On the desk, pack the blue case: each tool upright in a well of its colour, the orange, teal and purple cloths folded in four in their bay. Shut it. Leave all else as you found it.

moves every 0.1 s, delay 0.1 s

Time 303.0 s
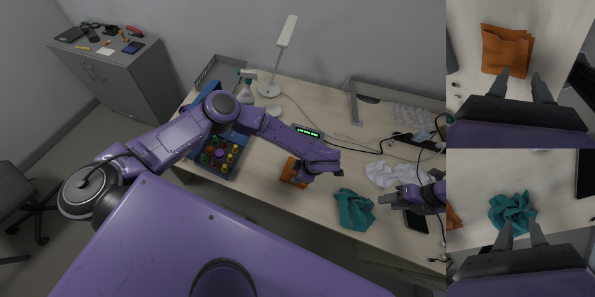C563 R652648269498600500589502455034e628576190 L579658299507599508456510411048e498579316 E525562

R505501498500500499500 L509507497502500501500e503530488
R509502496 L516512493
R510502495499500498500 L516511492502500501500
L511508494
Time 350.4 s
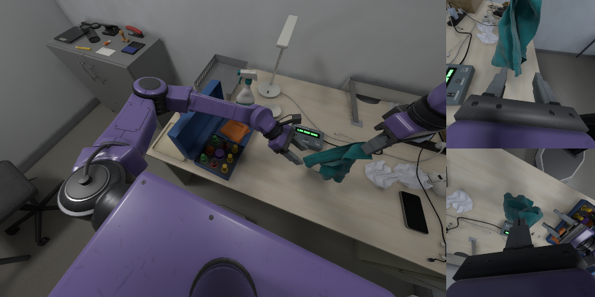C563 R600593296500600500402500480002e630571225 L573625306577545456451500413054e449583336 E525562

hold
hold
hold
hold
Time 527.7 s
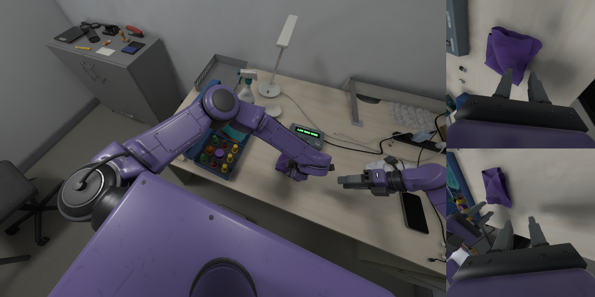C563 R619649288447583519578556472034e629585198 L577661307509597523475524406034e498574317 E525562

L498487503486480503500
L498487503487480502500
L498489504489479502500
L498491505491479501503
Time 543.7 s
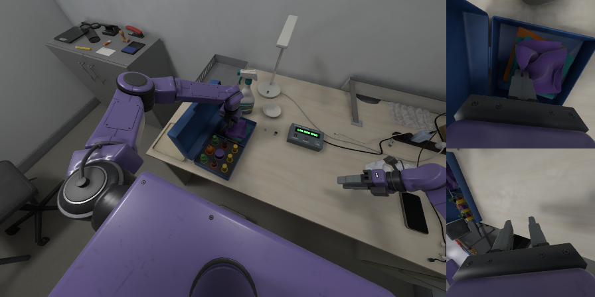C563 R619649288447583519578556472034e629585198 L510665371499600508589505454003e439579336 E525562

hold
L497499501500500500515
L495499502500500500533
L493498503
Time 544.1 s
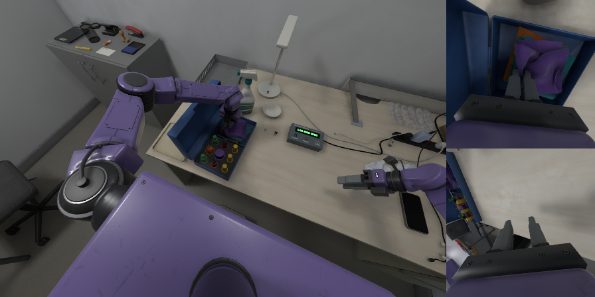C563 R619649288447583519578556472034e629585198 L510665371499600509589505454026e439579336 E525562

L493498503
L495498502
hold
hold
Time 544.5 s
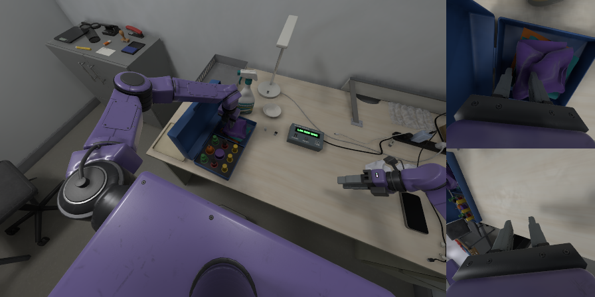C563 R619649288447583519578556472034e629585198 L508665372499600509589505454036e437579336 E525562

hold
L499499501
L499498501
L499495500
L500490500
L500485500
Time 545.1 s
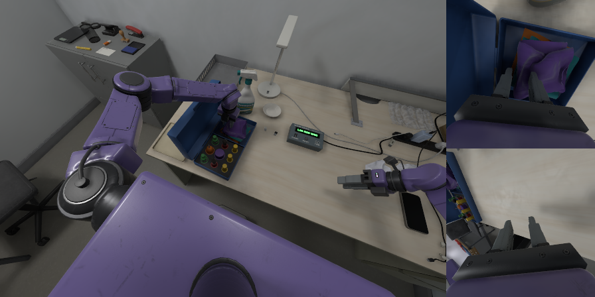C563 R619649288447583519578556472034e629585198 L508664372499600508589505454036e437578336 E525562

L500480500
L499476499
L500474498
L502471495499500499500
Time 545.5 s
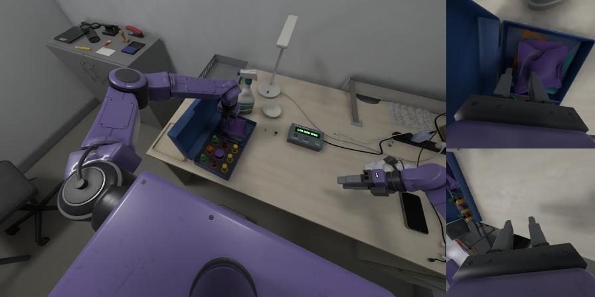C563 R619649288447583519578556472034e629585198 L508658372499600509589505454036e436575336 E525562

L504470491
L507468487499500498500
L508467484498500497500
L508471484
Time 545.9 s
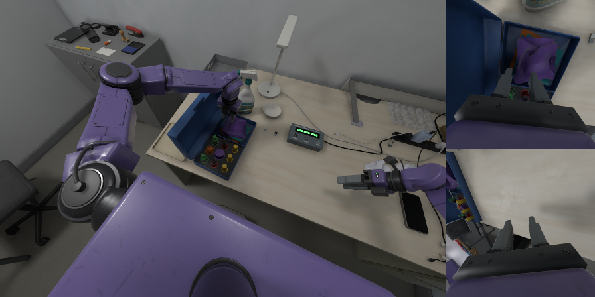C563 R619649288447583519578556472034e629585198 L509649370500600508589504454036e434571336 E525562

L507476487499500498500
L504484491499500499500
L503491495
L501496498
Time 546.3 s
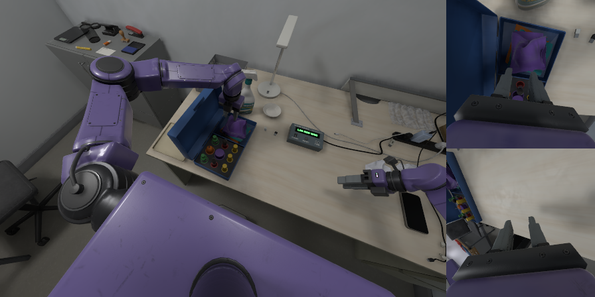C563 R619649288447583519578556472034e629585198 L511640366503600507589501454036e432567335 E525562

hold
hold
hold
L499498499
L498496498500500500503
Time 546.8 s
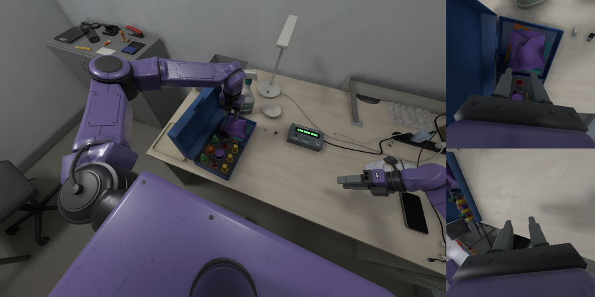C563 R619649288447583519578556472034e629585198 L511639365503600506589500454036e432567335 E525562

L495487496499500500500
L492477493498500501505
L487464490497500501500
L483455488497500502505
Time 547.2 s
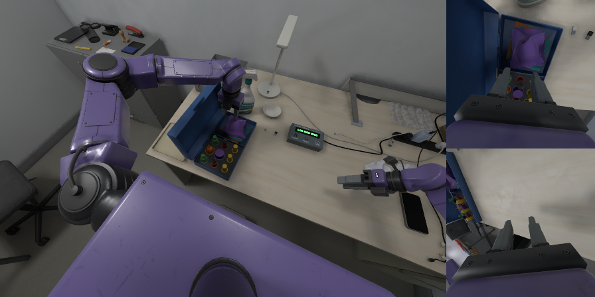C563 R619649288447583519578556472034e629585198 L510635363503600505589500454044e430565335 E525562

L479450487496500501500
L476449487496500501505
L471454491496500500500
L466461495496500499505
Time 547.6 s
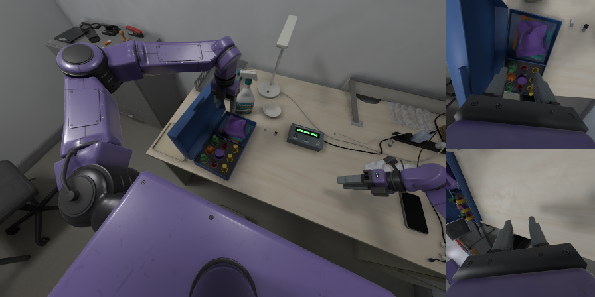C563 R619649288447583519578556472034e629585198 L503619360502600501589499454054e424559332 E525562

L461469501496500497500e465499483
L458477505497500496500
L458486508497500496500
L459495510497500496500
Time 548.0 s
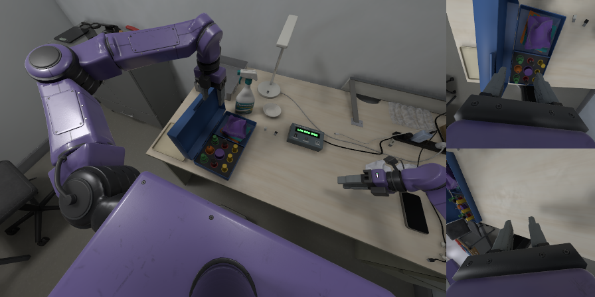C563 R619649288447583519578556472034e629585198 L491609360505600498589494454059e413557326 E525562

L460503512497500496500
L463508514498500496500
L467511513498500496500
L473510511
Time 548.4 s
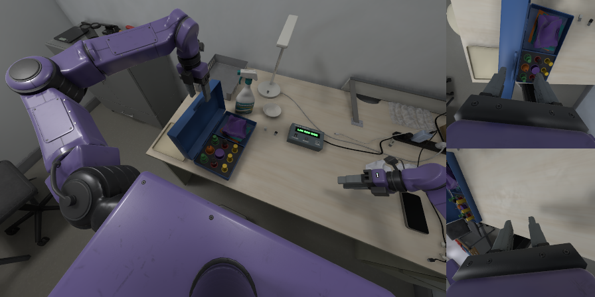C563 R619649288447583519578556472034e629585198 L478609364510599495588489455059e404560321 E525562

L482508507499500498500
L490504504
hold
hold
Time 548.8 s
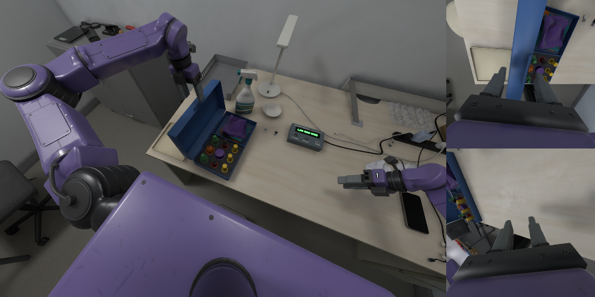C563 R619649288447583519578556472034e629585198 L472612366512599494588486455059e400562318 E525562

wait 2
L500502500
L501506500
L501510499
L502516499
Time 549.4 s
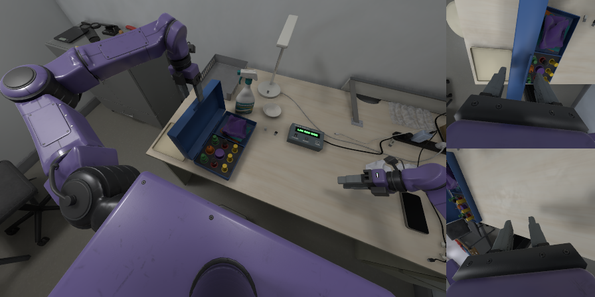C563 R619649288447583519578556472034e629585198 L472612366512599494588486455059e399562318 E525562

L502521499
L503524498
L503525498
L503522498
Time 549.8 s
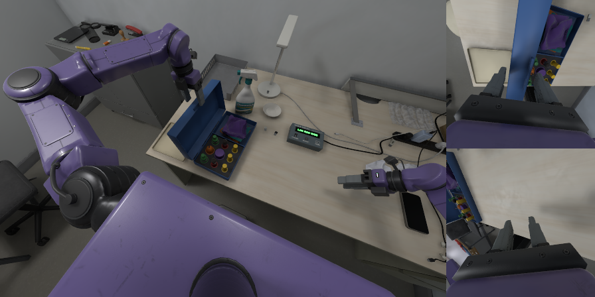C563 R619649288447583519578556472034e629585198 L473618366512599494588486455059e400564318 E525562

L502518498
L501511499
L501506500
L500503500
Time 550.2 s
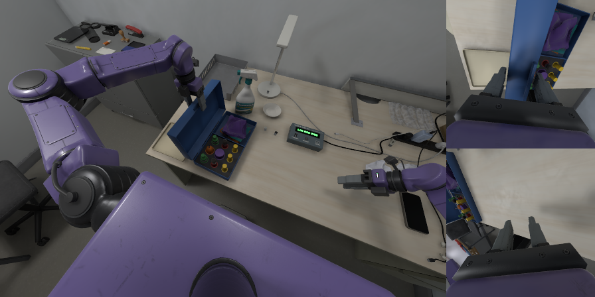C563 R619649288447583519578556472034e629585198 L474625365512599494588486455059e400565319 E525562

hold
hold
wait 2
L501499499500500501497
L503499498501500502500
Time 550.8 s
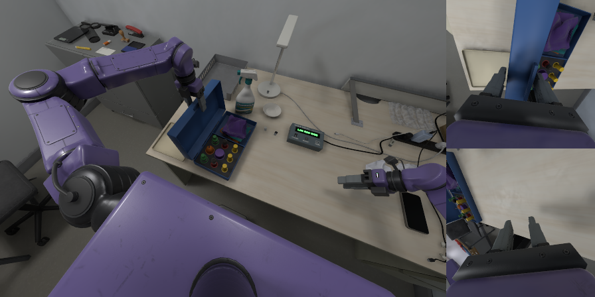C563 R619649288447583519578556472034e629585198 L474626366512599494588486455059e400565319 E525562

L506498497502500503496
L510497495502500505500
L513497494503500506500
L515497492504500508500
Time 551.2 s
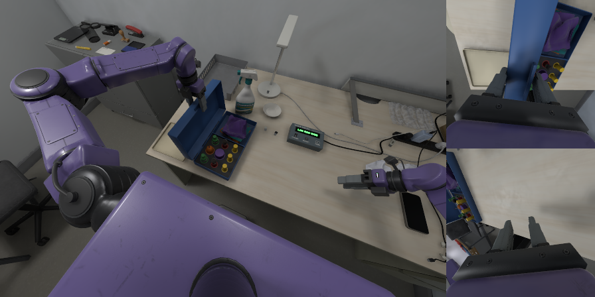C563 R619649288447583519578556472034e629585198 L475625365509599495589490455054e401565320 E525562

L516497492504500508500
L517498491504500508500
L517498491504500508500
L517499491504500507500
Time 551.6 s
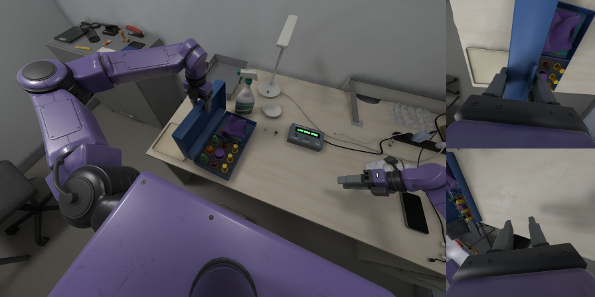C563 R619649288447583519578556472034e629585198 L480624362500600499589499454054e406562323 E525562

L517500492504500507500
L517501492504500507500
L517501492504500507500
L517501491504500507500
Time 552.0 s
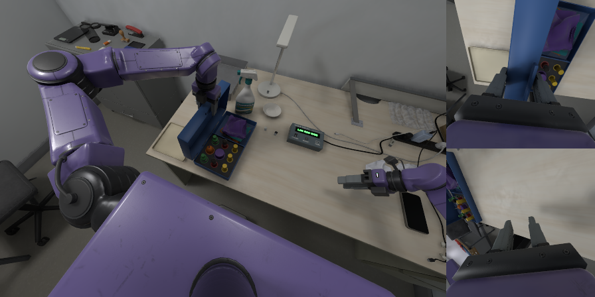C563 R619649288447583519578556472034e629585198 L485624360492600504589509455054e412559327 E525562

L517502491503500507503
L516503491503500507500e524497510
L516503492503500507500
L514503493503500506500
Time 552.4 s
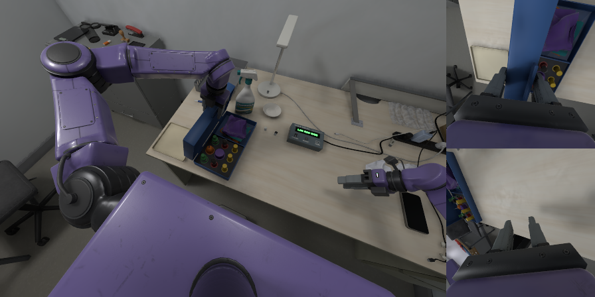C563 R619649288447583519578556472034e629585198 L491624357484598508588518455057e420557330 E525562

L511502494503500505500
hold
L504501498
hold
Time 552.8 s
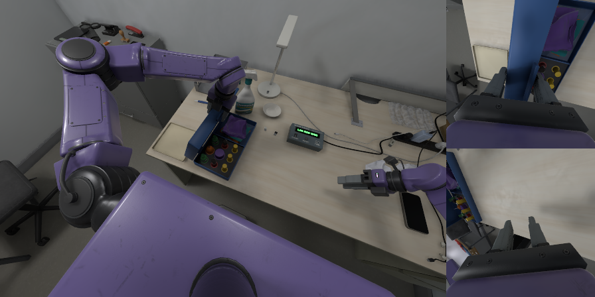C563 R619649288447583519578556472034e629585198 L495625355478597511586525456057e426556332 E525562

hold
L500500500
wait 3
L501500499500500501500
L505502497501500502500
L509503495502500504500
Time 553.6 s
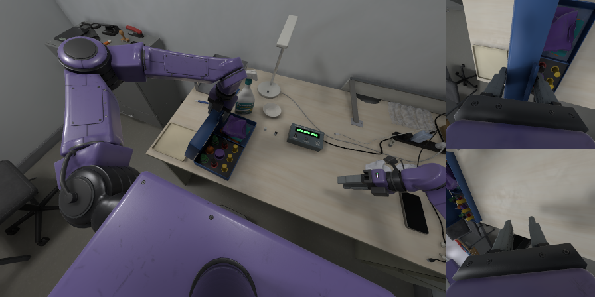C563 R619649288447583519578556472034e629585198 L495626354477597511586525456057e427556332 E525562

L514506493503500506500
L517507491504500508500
L519509491505500509500
L519510490505500509503
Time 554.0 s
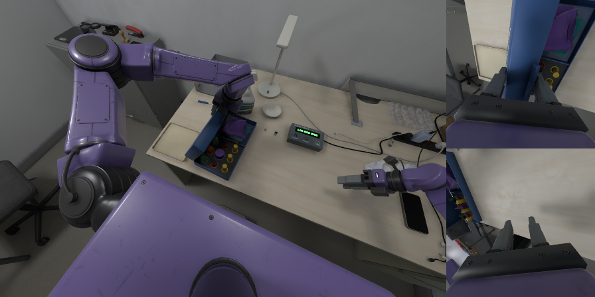C563 R619649288447583519578556472034e629585198 L499627352472595514584532457057e434555333 E525562

L519512490505500509500
L519513490505500508500
L519513490504500508500
L518514491504500508503
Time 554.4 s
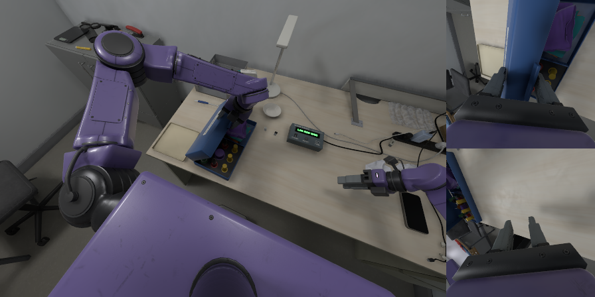C563 R619649288447583519578556472034e629585198 L505631349462590519580543459060e446555335 E525562

L517515491504500508500
L517516491504500508500
L516517492504500508500
L515518492504501508504
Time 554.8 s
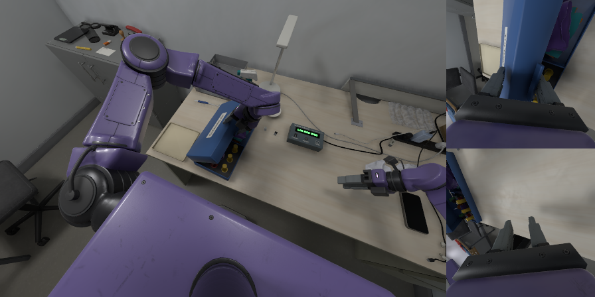C563 R619649288447583519578556472034e629585198 L511635346454585523576552461063e459556334 E525562

L514519493504501507500
L513519493504500507500
L512519494504500507500
L511519494504500506503
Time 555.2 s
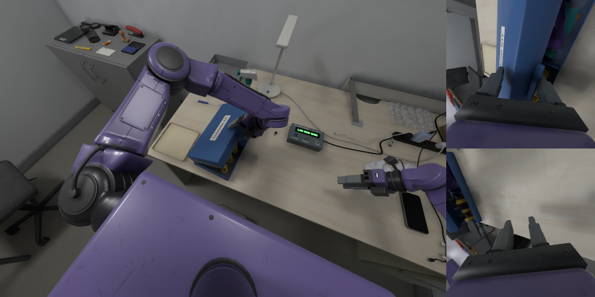C563 R619649288447583519578556472034e629585198 L516642344446580527571560463067e470560332 E525562

L510519494504500506500
L510518495503500506500
L509518495503500506500
L509517496503500505500
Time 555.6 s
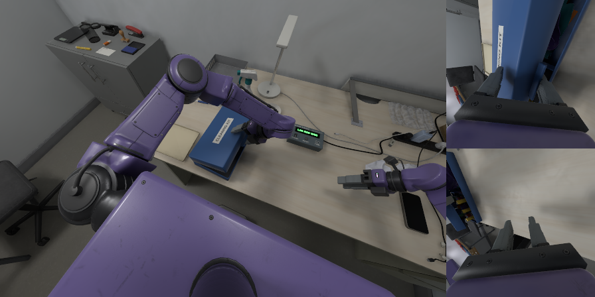C563 R619649288447583519578556472034e629585198 L519648342440574530566567466071e479564329 E525562

L508517496503500505500
L507516496503500504503
L506515496502501504500
L506514496502501503500
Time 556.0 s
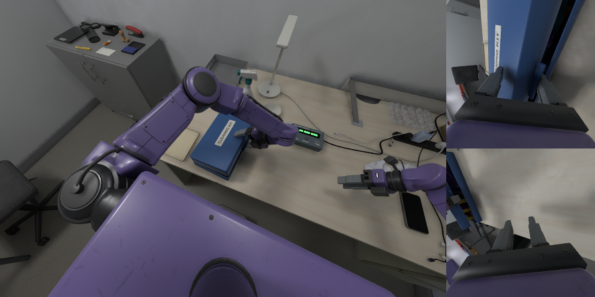C563 R619649288447583519578556472034e629585198 L522653341436570532562572469073e487569325 E525562

L505512497
L504509498501500502500
L502506499
hold
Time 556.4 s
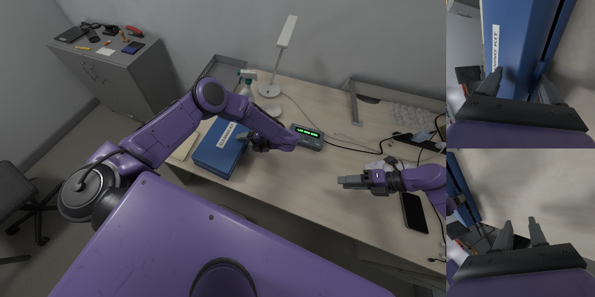C563 R619649288447583519578556472034e629585198 L524658340434567534560574469074e491573323 E525562

hold
L500501500
hold
hold
hold
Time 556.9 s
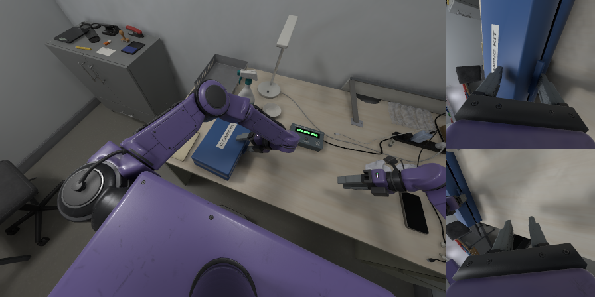C563 R619649288447583519578556472034e629585198 L524659340433566534559575470074e492574322 E525562

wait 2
L500502500
L501503499
L501505499
L501506499
L501507499
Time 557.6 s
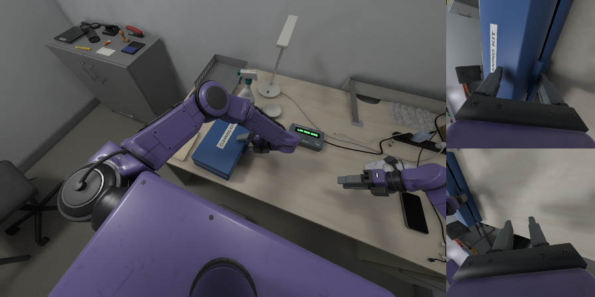C563 R619649288447583519578556472034e629585198 L524659339433566534559575470074e492575322 E525562

L501506500
L501505500500500500497
hold
hold
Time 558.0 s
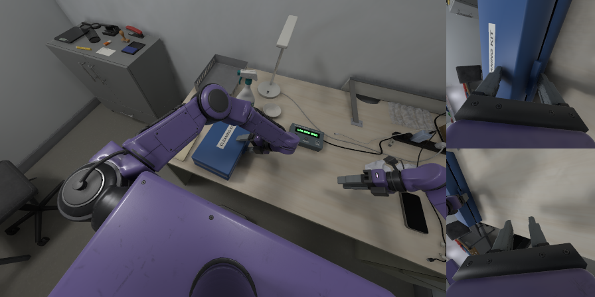C562 R619649288447583519578556472034e629585199 L525661340433565534558576470074e493576321 E525562

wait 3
L501505500
L501506500
hold
L500507500
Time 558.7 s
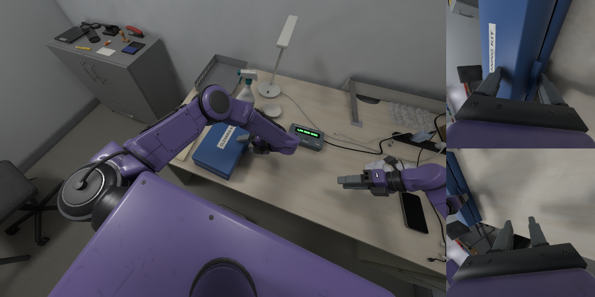C562 R619649288447583519578556472034e629585199 L525661340432565535558576471074e494577321 E525562

L500508500
L500508500
hold
hold
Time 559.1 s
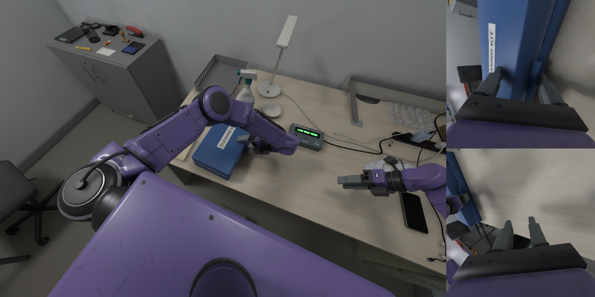C562 R619649289447583519578556472034e629585199 L525662340432565535558576471074e494577321 E525562

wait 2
L500504500
L500503500
L500501500
L500499500
L500498500
